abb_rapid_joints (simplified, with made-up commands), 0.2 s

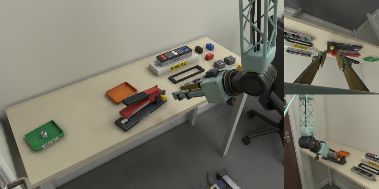R joints -34 51 144 17 -65 6, 662 311 146, 76 18 -63, -23 97 0, 45. Torso joints 218. Base. Camera 68 878 842, 64 -40 -66, -53 -84 0
MoveAbsJ [-33.5,50.6,144.5,17.1,-65.4,5.8], v10, fine, tool0;
g_MoveTo 45.5;
Set_torso [218.4];
Set_base [0.0,0.0,0.0];

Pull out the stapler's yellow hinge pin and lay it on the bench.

MoveAbsJ [-33.0,51.9,142.6,16.7,-64.8,5.5], v100, fine, tool0;
Set_base [-0.1,0.0,0.0];
